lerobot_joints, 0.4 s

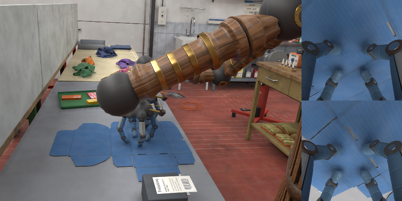R joints 35 43 -78 97 44 -103 6, 637 -82 21, -1 0 -100, 70 71 0, 65, tips 0 -42 179, 43 -1 179, -1 42 179, -42 0 178. L joints 41 64 -104 109 60 -86 27, 566 89 21, 0 -1 -100, -71 71 0, 65, tips 0 42 179, 42 -1 179, 0 -43 179, -42 -1 179. Torso joints 381. Base. Camera 43 1009 558, 43 -84 -33, -88 -47 6
{"right_j1.pos": 34.8, "right_j2.pos": 43.4, "right_j3.pos": -78.3, "right_j4.pos": 97.0, "right_j5.pos": 44.1, "right_j6.pos": -103.1, "right_j7.pos": 6.4, "right_grip.pos": 33, "right_thumb_x.pos": 0.0, "right_thumb_y.pos": -42.3, "right_thumb_z.pos": 178.9, "right_index_x.pos": 42.6, "right_index_y.pos": -0.9, "right_index_z.pos": 179.0, "right_middle_x.pos": -0.6, "right_middle_y.pos": 41.8, "right_middle_z.pos": 178.6, "right_ring_x.pos": -42.1, "right_ring_y.pos": -0.5, "right_ring_z.pos": 178.5, "left_j1.pos": 40.9, "left_j2.pos": 63.5, "left_j3.pos": -104.1, "left_j4.pos": 108.9, "left_j5.pos": 60.5, "left_j6.pos": -86.3, "left_j7.pos": 27.2, "left_grip.pos": 33, "left_thumb_x.pos": 0.0, "left_thumb_y.pos": 41.7, "left_thumb_z.pos": 178.7, "left_index_x.pos": 42.3, "left_index_y.pos": -0.9, "left_index_z.pos": 179.1, "left_middle_x.pos": 0.3, "left_middle_y.pos": -43.2, "left_middle_z.pos": 179.1, "left_ring_x.pos": -41.5, "left_ring_y.pos": -0.9, "left_ring_z.pos": 178.8, "t1.pos": 380.6, "forward.pos": 0.0, "left.pos": 0.0, "turn_left.pos": 0.0}

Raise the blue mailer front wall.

{"right_j1.pos": 32.1, "right_j2.pos": 48.5, "right_j3.pos": -77.0, "right_j4.pos": 93.8, "right_j5.pos": 48.2, "right_j6.pos": -102.3, "right_j7.pos": -1.2, "right_grip.pos": 34, "right_thumb_x.pos": 0.0, "right_thumb_y.pos": -42.9, "right_thumb_z.pos": 179.7, "right_index_x.pos": 41.4, "right_index_y.pos": -0.1, "right_index_z.pos": 179.2, "right_middle_x.pos": 0.3, "right_middle_y.pos": 41.9, "right_middle_z.pos": 178.6, "right_ring_x.pos": -43.4, "right_ring_y.pos": -0.9, "right_ring_z.pos": 179.3, "left_j1.pos": 44.9, "left_j2.pos": 63.8, "left_j3.pos": -105.2, "left_j4.pos": 117.6, "left_j5.pos": 59.5, "left_j6.pos": -89.7, "left_j7.pos": 37.0, "left_grip.pos": 35, "left_thumb_x.pos": 0.0, "left_thumb_y.pos": 41.3, "left_thumb_z.pos": 178.9, "left_index_x.pos": 41.7, "left_index_y.pos": -0.6, "left_index_z.pos": 179.1, "left_middle_x.pos": -0.3, "left_middle_y.pos": -44.0, "left_middle_z.pos": 179.6, "left_ring_x.pos": -43.5, "left_ring_y.pos": -0.5, "left_ring_z.pos": 179.7, "t1.pos": 378.8, "forward.pos": 0.5, "left.pos": -0.4, "turn_left.pos": -0.1}
